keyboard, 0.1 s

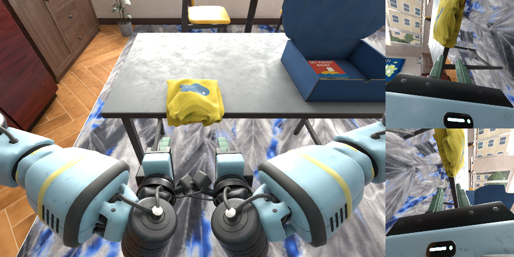R 71 376 264, 1 33 94, -5 -94 33, 31. L -63 377 264, 0 35 94, 5 94 -35, 31. Base. Head 0 49. Camera 422, 0 75 66, 100 0 0

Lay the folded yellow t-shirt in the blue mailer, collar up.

R> f2 w4 i1 z8 L> f2 w4 i1 z7
